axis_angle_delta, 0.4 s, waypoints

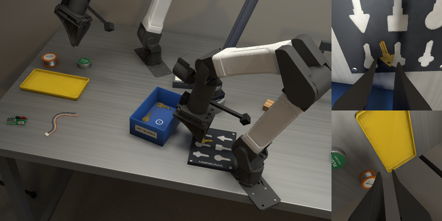R 338 -299 141, 48 -1 -88, 70 61 37, 16. L 112 140 29, 12 -12 -99, 80 60 2, 28. Camera 589 763 796, -37 -66 -66, -89 45 5

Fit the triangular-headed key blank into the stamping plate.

right position: 0.0 0.0 0.0; gripper: 1.6
left position: -0.1 0.1 -0.4; rotation: -0.27 0.96 0.05 0.6
